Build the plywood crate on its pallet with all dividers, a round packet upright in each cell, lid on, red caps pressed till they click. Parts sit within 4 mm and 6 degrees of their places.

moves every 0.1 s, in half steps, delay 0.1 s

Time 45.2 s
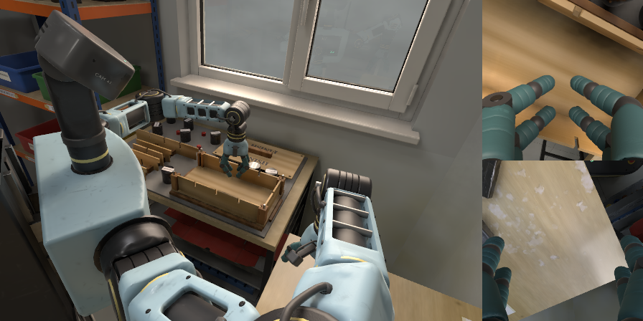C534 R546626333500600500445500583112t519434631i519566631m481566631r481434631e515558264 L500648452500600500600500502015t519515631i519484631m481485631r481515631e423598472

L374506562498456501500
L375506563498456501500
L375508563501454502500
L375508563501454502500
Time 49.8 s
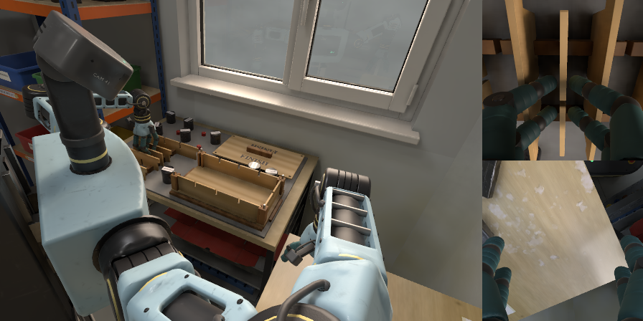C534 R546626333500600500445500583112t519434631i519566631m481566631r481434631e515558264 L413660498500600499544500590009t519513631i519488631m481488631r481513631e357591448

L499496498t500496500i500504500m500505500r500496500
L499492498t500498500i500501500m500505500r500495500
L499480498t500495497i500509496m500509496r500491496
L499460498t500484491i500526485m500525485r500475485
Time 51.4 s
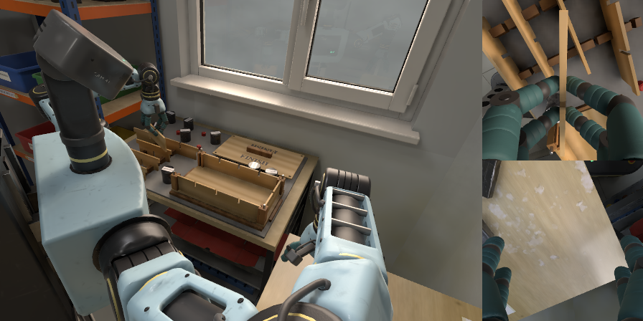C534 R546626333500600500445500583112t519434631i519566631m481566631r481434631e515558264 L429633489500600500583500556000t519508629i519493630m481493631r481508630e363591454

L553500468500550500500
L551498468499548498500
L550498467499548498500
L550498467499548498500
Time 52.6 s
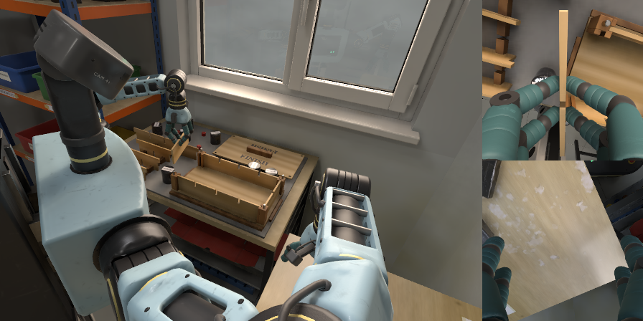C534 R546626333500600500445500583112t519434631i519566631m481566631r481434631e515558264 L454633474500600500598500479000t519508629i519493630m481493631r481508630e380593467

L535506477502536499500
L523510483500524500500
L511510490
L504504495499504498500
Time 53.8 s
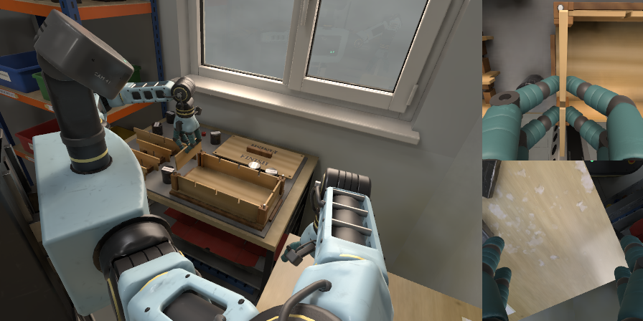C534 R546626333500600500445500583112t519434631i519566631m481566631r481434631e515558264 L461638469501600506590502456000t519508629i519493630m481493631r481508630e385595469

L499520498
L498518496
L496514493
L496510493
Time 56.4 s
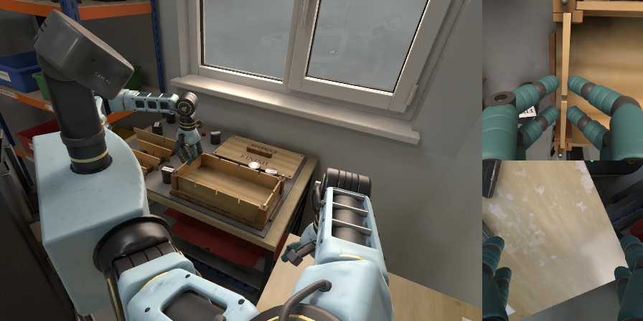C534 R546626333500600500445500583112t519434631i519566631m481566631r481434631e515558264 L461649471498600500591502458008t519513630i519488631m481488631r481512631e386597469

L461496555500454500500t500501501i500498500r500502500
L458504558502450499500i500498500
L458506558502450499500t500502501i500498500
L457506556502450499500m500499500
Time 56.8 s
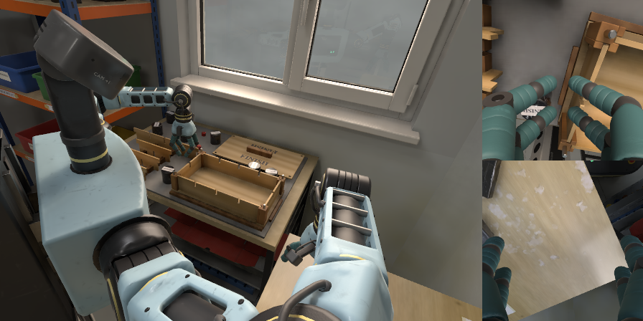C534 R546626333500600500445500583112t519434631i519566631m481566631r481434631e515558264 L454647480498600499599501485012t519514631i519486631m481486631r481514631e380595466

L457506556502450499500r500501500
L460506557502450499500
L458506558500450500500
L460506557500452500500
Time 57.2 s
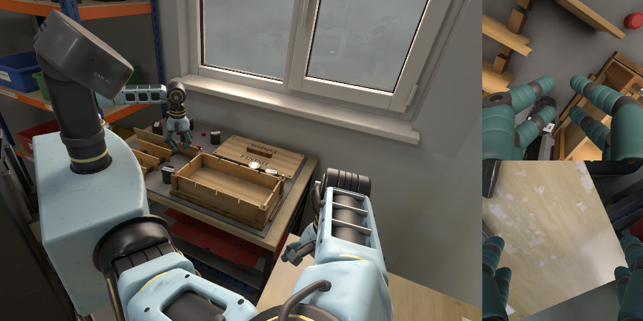C534 R546626333500600500445500583112t519434631i519566631m481566631r481434631e515558264 L449648489499600499600501510014t519515631i519485631m481485631r481515631e377594465

L458506558502450499500
L457506556503450501500
L457506556503450501500
L459504555503450501500
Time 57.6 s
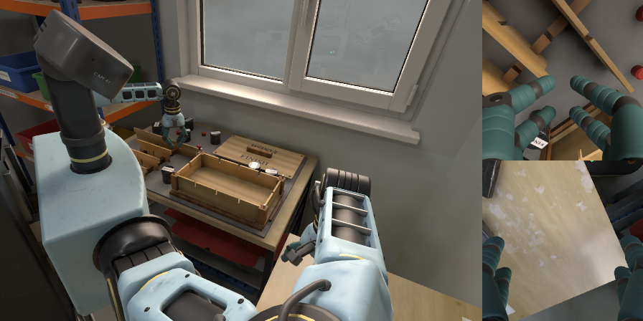C534 R546626333500600500445500583112t519434631i519566631m481566631r481434631e515558264 L442650499500600499593501538014t519515631i519485631m481485631r481515631e374593464

L460504557502450499500e498506501
L460504557502452499500e499506503
L460506557502452499500e502506504
L459506555501450502500e506504503
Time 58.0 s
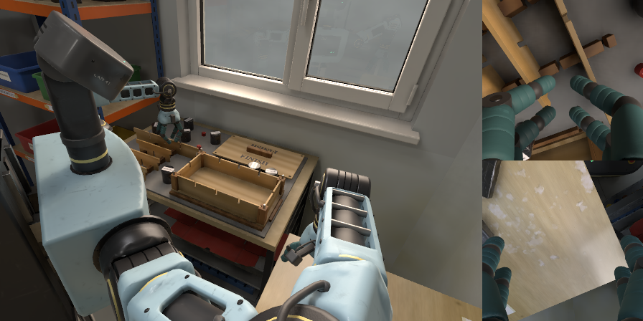C534 R546626333500600500445500583112t519434631i519566631m481566631r481434631e515559264 L436651509500600499578500563014t519515631i519485631m481485631r481515631e374594463

L457506556503450501500
L459506555503452501500
L466504547503460501500
L473502535501468502500
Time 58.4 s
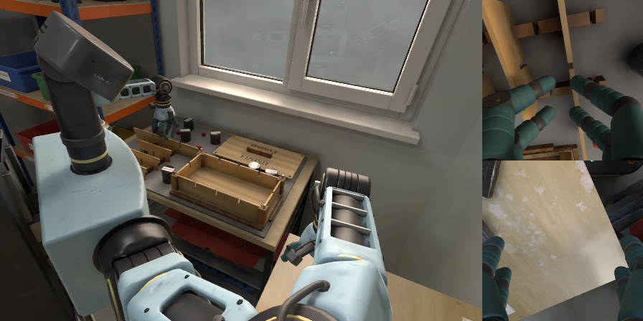C534 R546626333500600500445500583112t519434631i519566631m481566631r481434631e515558264 L429652518500600499557500582014t519515631i519485631m481485631r481515631e375594464

L483500520
hold
L498500501502498499500
hold
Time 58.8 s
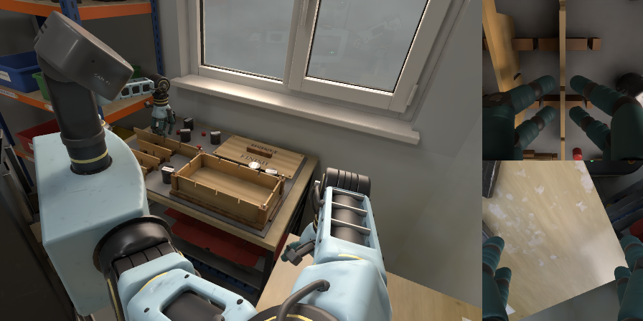C534 R546626333500600500445500583112t519434631i519566631m481566631r481434631e515558264 L425652523500600499545501589014t519515631i519485631m481485631r481515631e376595465

hold
L499498498
L499502498
L498510496500498500500
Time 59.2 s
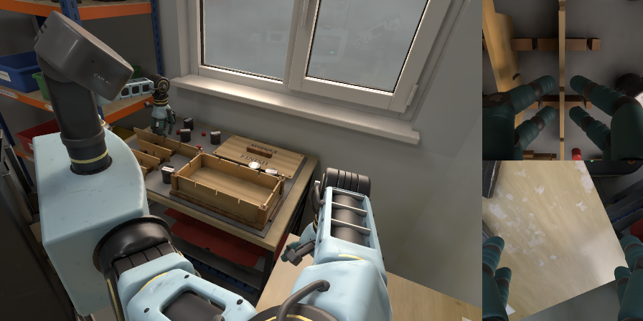C534 R546626333500600500445500583112t519434631i519566631m481566631r481434631e515558264 L425653523500600500545500589014t519515631i519485631m481485631r481515631e376595465

L498522496
L498532496
L499536498
L499534498
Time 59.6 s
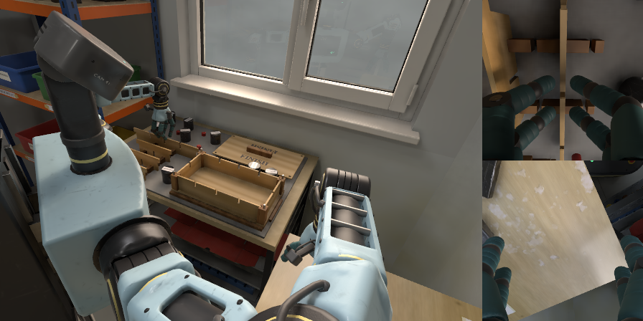C534 R546626333500600500445500583112t519434631i519566631m481566631r481434631e515558264 L425657523500600500544500590014t519515631i519485631m481485631r481515631e376595465

L499526498
hold
hold
hold
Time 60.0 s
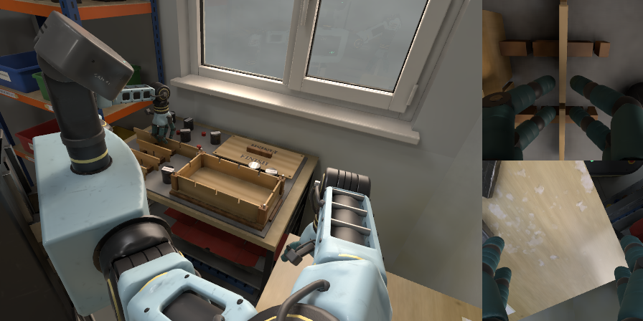C534 R546626333500600500445500583112t519434631i519566631m481566631r481434631e515558264 L425661523500600500544500590014t519515631i519485631m481485631r481515631e377595465

hold
L501500497t500496500i500504500m500505500r500496500
hold
Lt500495500i500504500
L499498498t500495500i500504500m500505500r500496500
L499496498t500495500i500504500m500505500r500496500
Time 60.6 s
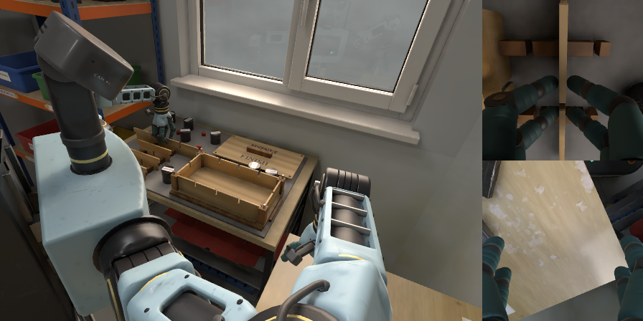C534 R546626333500600500445500583112t519434631i519566631m481566631r481434631e515558264 L425661523500600500544500590007t519511631i519488631m481489631r481512631e377595465

L499492498t500501500i500504500m500501500r500496500
L499478498t500499499i500501500m500502499r500499500
L499458498t500488494i500517491m500519490r500484492
L502426495t500476487i500531479m500533478r500469480
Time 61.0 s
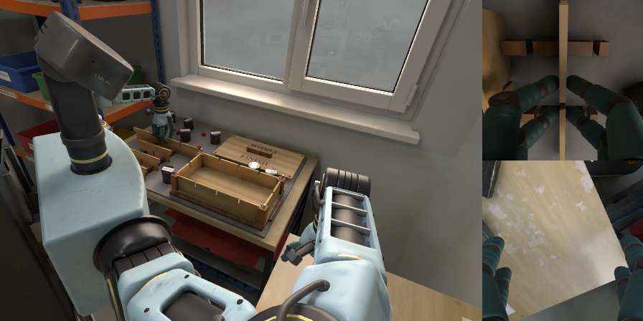C534 R546626333500600500445500583112t519434631i519566631m481566631r481434631e515558264 L425660523500600500544500590004t519510631i519490631m481490632r481510631e377595465

L508400489t500471481i500540468m500541467r500461468
L524384474
L542384455m500539468
L567402433
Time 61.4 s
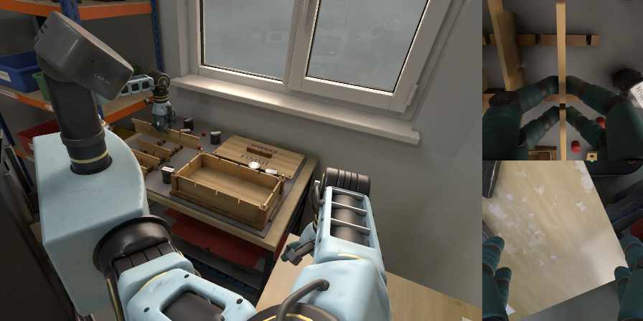C534 R546626333500600500445500583112t519434631i519566631m481566631r481434631e515558264 L427646522500600500544500590000t519507630i519492630m481493630r481508630e376594464

L583426418
L596456404
L601478399
L603492396e542504519
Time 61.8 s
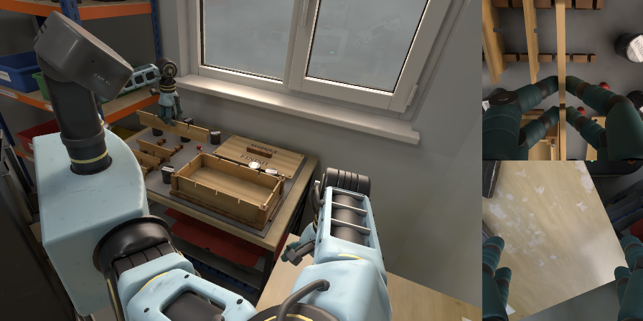C534 R546626333500600500445500583112t519434631i519566631m481566631r481434631e515558264 L439633510500600501544499590000t519507630i519492630m481493630r481508630e378594466

Re501494502 L603498396e550500521
L605500395
L605500395
L605500395
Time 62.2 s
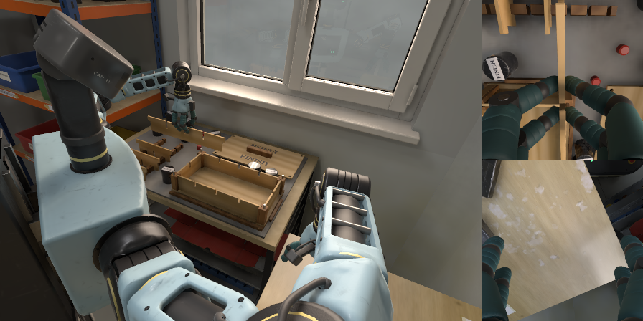C534 R546626333500600500445500583112t519434631i519566631m481566631r481434631e515558264 L459632491500600501544499590000t519507630i519492630m481493630r481508630e389594470

L607500394
Re499500503 L605500395e598502519
L605500395
L603500396
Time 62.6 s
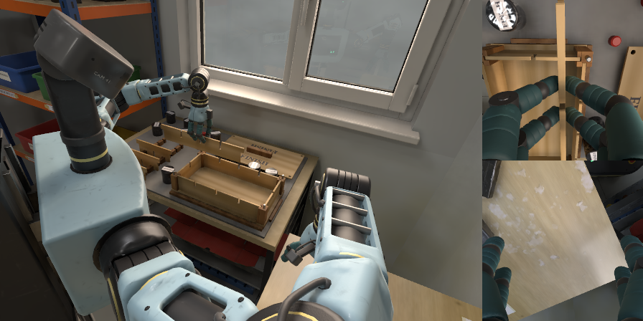C534 R546626333500600500445500583112t519434631i519566631m481566631r481434631e515558264 L476632474500600500544500590000t519507630i519492630m481493630r481508630e404595473

L603498396
L598498403
L587502411t500474483i500539468
L563514435
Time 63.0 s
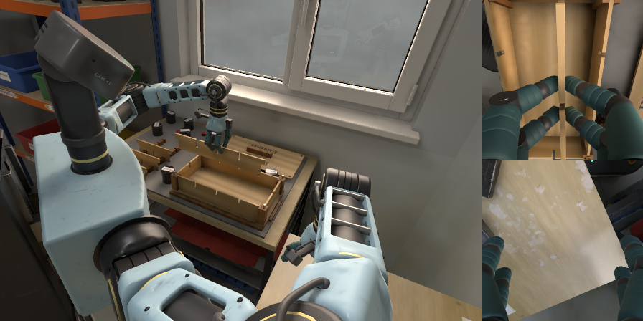C534 R546626333500600500445500583112t519434631i519566631m481566631r481434631e515558264 L491632460500600500544500590000t519507630i519492630m481493630r481508630e419595473

L539524459
L517522480
hold
hold
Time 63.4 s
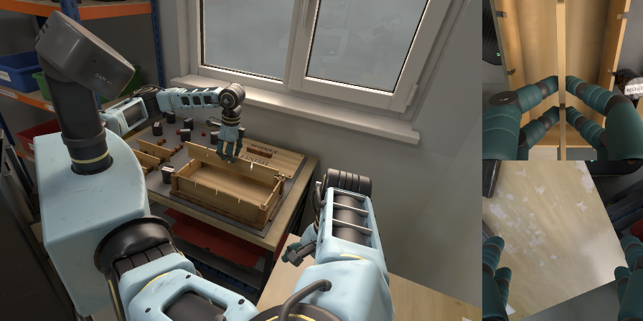C534 R546626332500600500445500583112t519434631i519566631m481566631r481434631e515558264 L500635451500600500544500590000t519507630i519492630m481493630r481508630e428597471

L499500498
hold
hold
L500510500501504502500
L500520500503506505500
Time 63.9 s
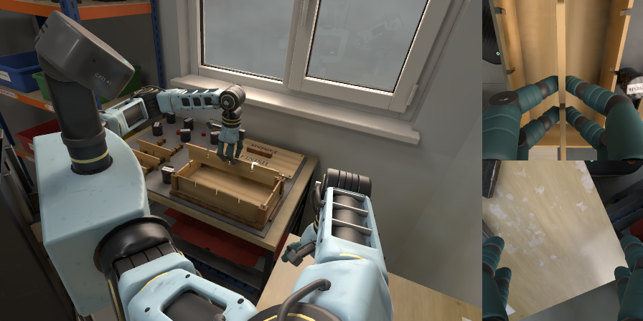C534 R546626333500600500445500583112t519434631i519566631m481566631r481434631e515558264 L500636451500600500545500590000t519507630i519492630m481493630r481508630e429597471

L500532500
L500536500503502505500
L497538499
L497534499
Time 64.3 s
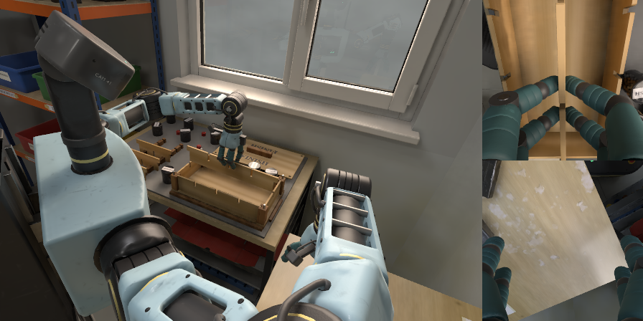C534 R546626333500600500445500583112t519434631i519566631m481566631r481434631e515558264 L501642451497600501546500589000t519507630i519492630m481493630r481508630e430599471

L497528499
L497520499
L501514497
L504510498
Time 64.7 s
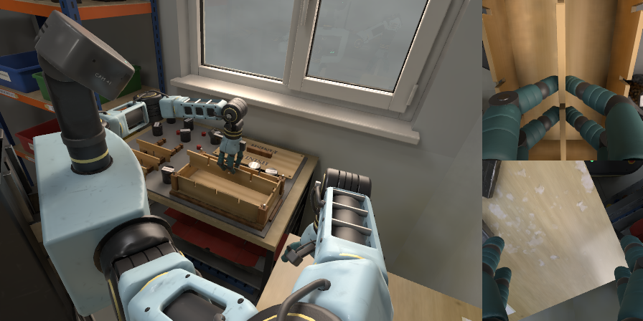C534 R546626333500600500445500583112t519434631i519566631m481566631r481434631e515558264 L501646451497600502546500589000t519507630i519492630m481493630r481508630e430601471

L504510498
L501512497
L501514497499500498500
L499516498498500496500
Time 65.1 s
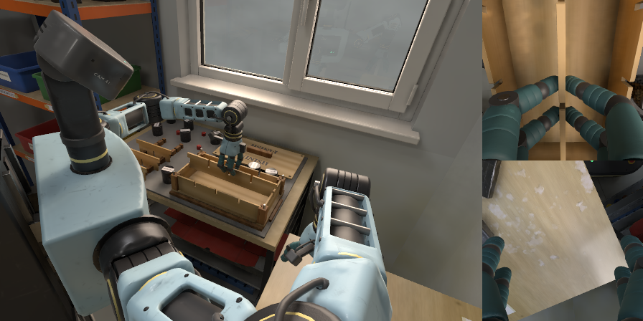C534 R546626333500600500445500583112t519434631i519566631m481566631r481434631e515558264 L501647451497600501546500589000t519507630i519492630m481493630r481508630e430601471

L497520499497500495500
L496522500497500495500
L496522500
L497524499t499475484i500539467
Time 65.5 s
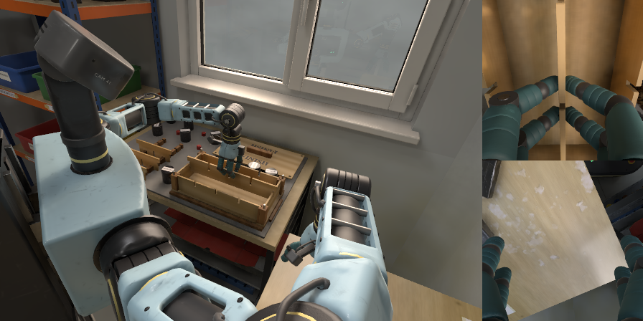C534 R546626333500600500445500583112t519434631i519566631m481566631r481434631e515558264 L501651451500600500546500589000t519507630i519492630m481493630r481508630e428603471

L497524499
L499526498
L499524498
L499522498
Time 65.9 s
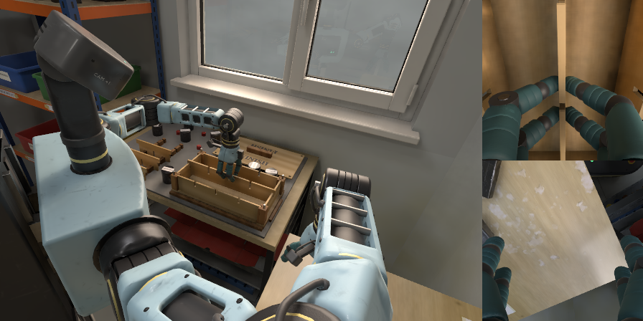C534 R546626333500600500445500583112t519434631i519566631m481566631r481434631e515558264 L501656451500600500546500589000t518507630i519492630m481493630r481508630e427605471

hold
hold
hold
hold
hold
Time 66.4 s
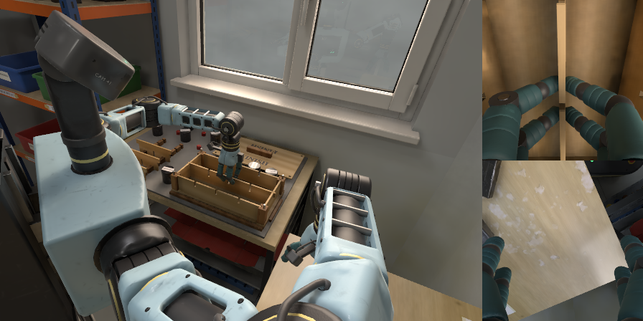C534 R546626333500600500445500583112t519434631i519566631m481566631r481434631e515558264 L501657451500600500546500589000t518507630i519492630m481493630r481508630e427605471

L498500501
hold
L496500502
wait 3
Lt500480489i500532477m500532478r500469478
L499496498t500493497i500512494m500512494r500488494
L499482498t500501500i500499500m500499500r500501500
L497466499t500503500i500497500m500497500r500503500
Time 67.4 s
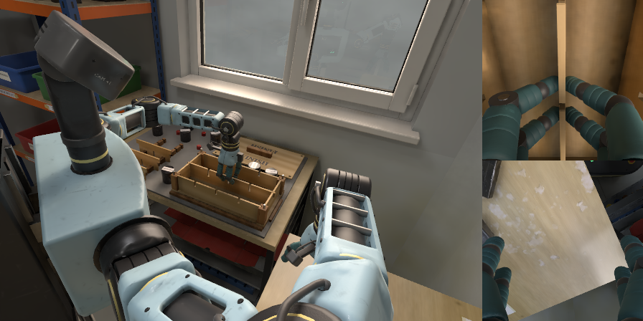C534 R546626333500600500445500583112t519434631i519566631m481566631r481434631e515558264 L500657451500600500546500589000t519507630i519492630m481492631r481508630e426605471

L488448502t500504500i500496500m500496500r500504500
L472440508
L443452516t500502500m500497500
L415472527t500502500i500498500m500497500r500502500e414482513
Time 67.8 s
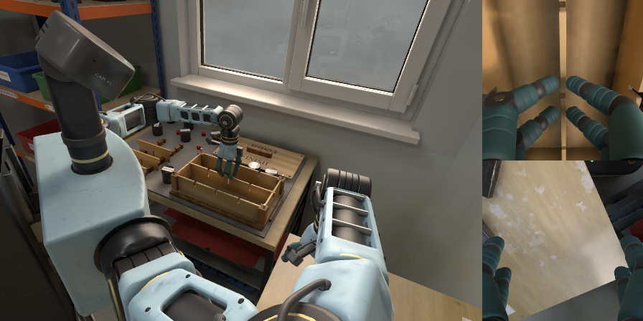C534 R546626333500600500445500583112t519434631i519566631m481566631r481434631e515558264 L499650451500600500546500589008t519511630i519488631m481488631r481512630e425603472

Re504506500 L391490533t500503500e390482510
L376498536i500498500m500498500r500502500
L368502533t500502501r500502501
L367502534
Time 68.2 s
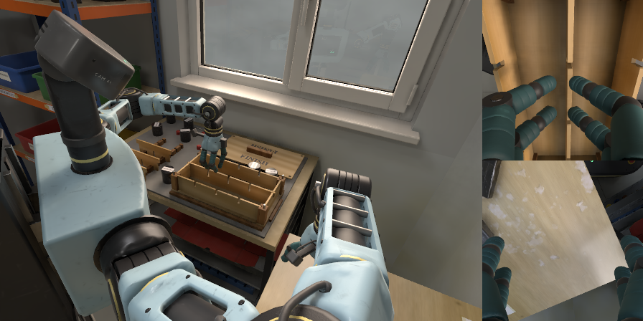C534 R546626333500600500445500583112t519434631i519566631m481566631r481434631e515558264 L483647456501600500546500589012t519514630i519486631m481486631r481514630e409600474

L364502533499498503500
L364502533
L364502529
L366502528
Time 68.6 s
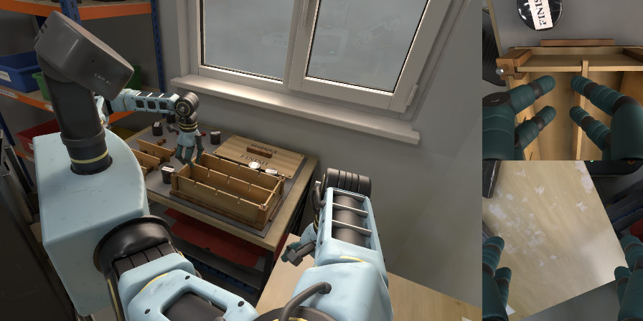C534 R546626333500600500445500583112t519434631i519566631m481566631r481434631e515559264 L461647462501600500546500589014t519515631i519485631m481485631r481515631e385596469

L365502526
L364500524501498502500
L364500524e395474390
L363502523
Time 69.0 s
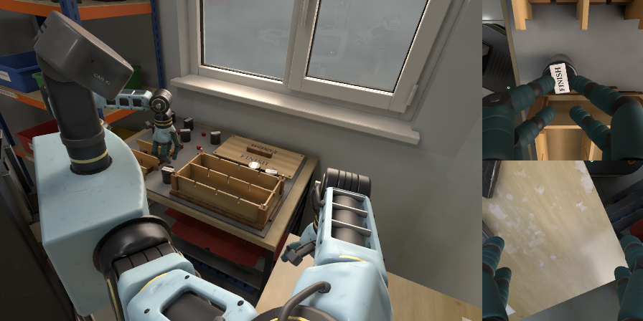C534 R546626333500600500445500583112t519434631i519566631m481566631r481434631e515559264 L439648467501600500545500589014t519515631i519485631m481485631r481515631e363590455

L364502520
L365502519
L375502516
L389504513501498502500e466494409
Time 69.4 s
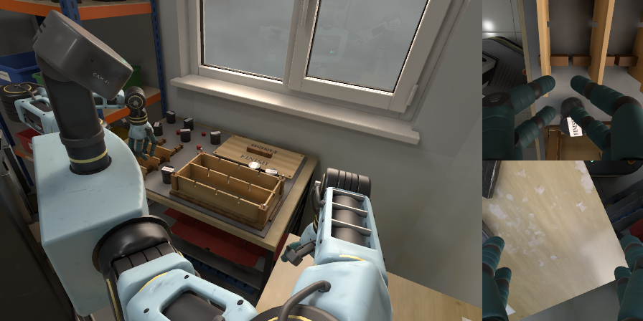C534 R546626333500600500445500583112t519434631i519566631m481566631r481434631e515558264 L414648472501600500545500589014t519515631i519485631m481485631r481515631e347586431

L419516509
L451528506
L476526501
hold
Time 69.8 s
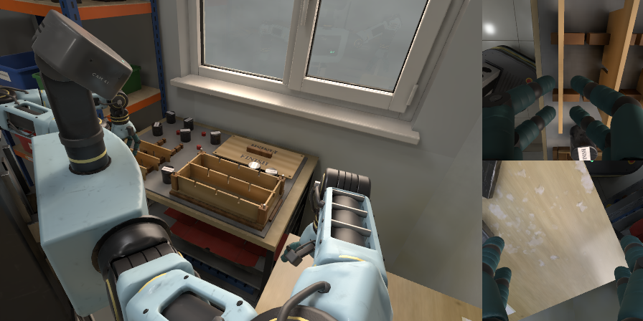C534 R546626332500600500445500583112t519434631i519566631m481566631r481434631e515558264 L402650473500600500544499590014t519515631i519485631m481485631r481515631e345586423

hold
L499500498500500500500
hold
hold
L500508500
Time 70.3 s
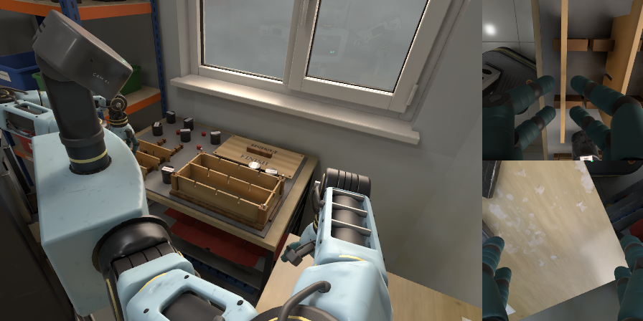C534 R546626333500600500445500583112t519434631i519566631m481566631r481434631e515558264 L401652473500600500544500590014t519515631i519485631m481485631r481515631e345586423

L498518501
L498530501
L498538501
L499538498
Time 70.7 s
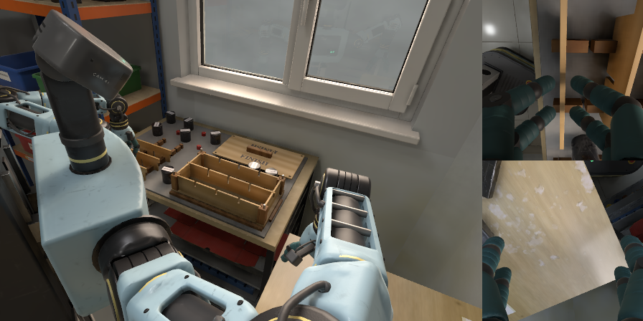C534 R546626333500600500445500583112t519434631i519566631m481566631r481434631e515558264 L401656474500600500544500590014t519515631i519485631m481485631r481515631e345586423

L499532498
L499520498
hold
hold
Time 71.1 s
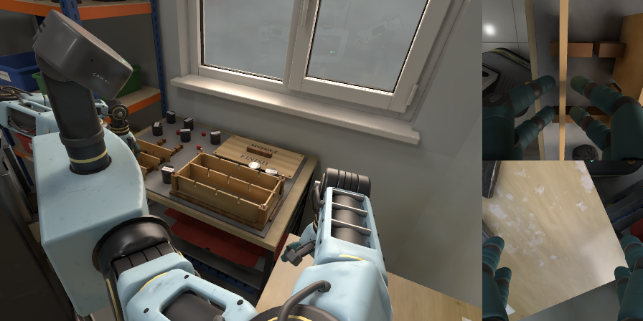C534 R546626333500600500445500583112t519434631i519566631m481566631r481434631e515558264 L400661474500600500544500590014t519515631i519485631m481485631r481515631e345585425

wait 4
L502500499
hold
hold
hold
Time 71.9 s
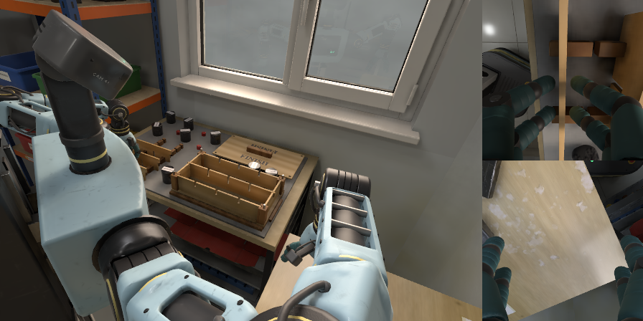C534 R546626333500600500445500583112t519434631i519566631m481566631r481434631e515558264 L401661474500600500544500590014t519515631i519485631m481485631r481515631e345585425

Lt500495500i500504500m500504500r500495500
L499500498
Lt500494500m500504500r500495500
L499498498t500494500i500504500m500505500r500495500
Lt500494500i500504500r500495500
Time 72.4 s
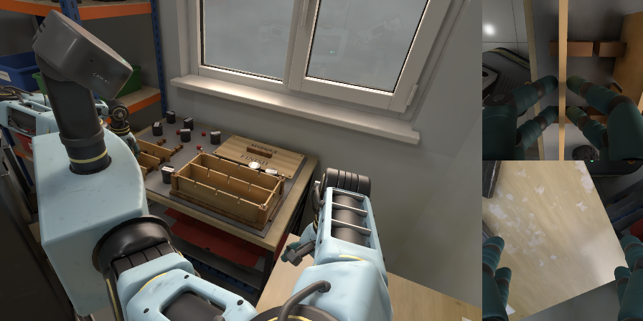C534 R546626333500600500445500583112t519434631i519566631m481566631r481434631e515558264 L401661474500600500544500590006t519511631i519488631m481488631r481511631e345585425

L499494498t500499500m500502500r500495500e498508496
L499480498t500494497i500507497m500508497r500492497
L500460500t500483490i500524487m500525486r500476486
L502430499500502500500t500473482i500537473m500538472r500464472
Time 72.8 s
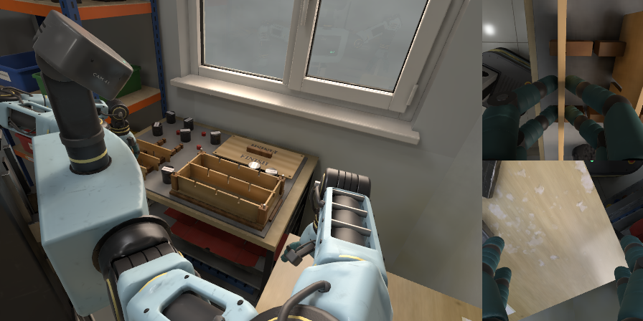C534 R546626333500600500445500583112t519434631i519566631m481566631r481434631e515558264 L401659474500600500544500590002t519508631i519490631m481490631r481508632e345586424

L508402498500506500500t500471480i500540468m500541467r500461467e498498492
L526386498500516500500e504502512
L547382495500526500500t500473482e510506536
L567402494498538501500
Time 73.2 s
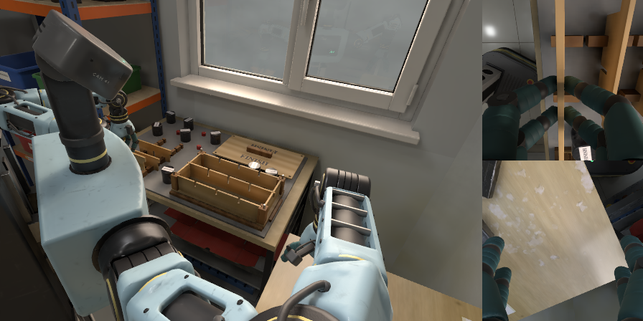C534 R546626333500600500445500583112t519434631i519566631m481566631r481434631e515558264 L402646474500600501547499588000t519506630i519491630m481491631r481506631e345586423

L580428494498544501500
L587460493498548501500
L589480494499550498500
L590494491499550498500
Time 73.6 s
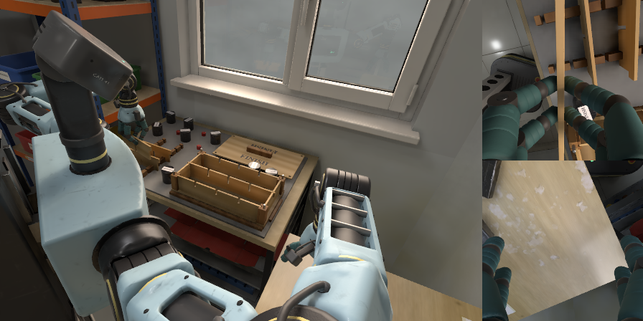C534 R546626333500600500445500583112t519434631i519566631m481566631r481434631e515558264 L414633473499600500566500575000t519506630i519491630m481491631r481506631e349586435

L589498489499550498500
L588500487499550498500
L586498487501550497500
L586498487502550499500
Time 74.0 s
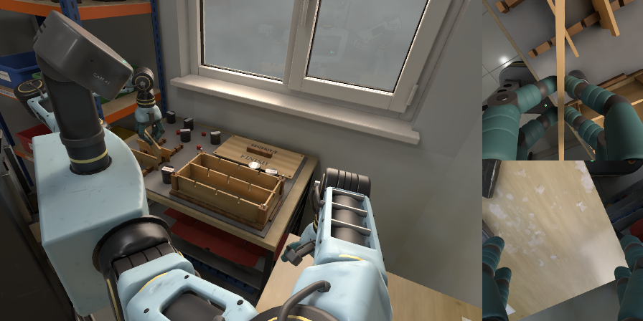C534 R546626333500600500445500583112t519434631i519566631m481566631r481434631e515558264 L429632471499600500585501553000t519506630i519491630m481491631r481506631e358588448

L586498484502548499500
L586500484500548500500
L586500482499548498500
L586500482499550498500
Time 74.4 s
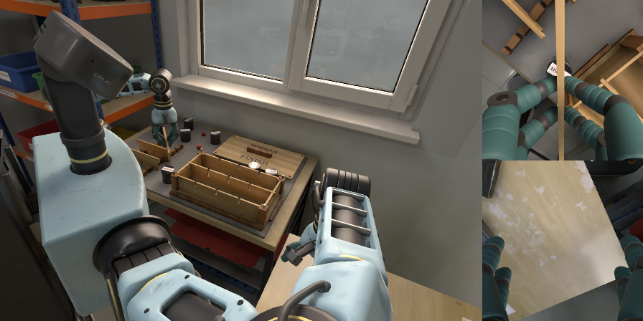C534 R546626333500600500445500583112t519434631i519566631m481566631r481434631e515558264 L444632469499600500596501527000t519506630i519491630m481491631r481506631e370591460

L586498482499550498500
L585498480501550497500
L585498478502548499500
L585498478502548499500e593514530
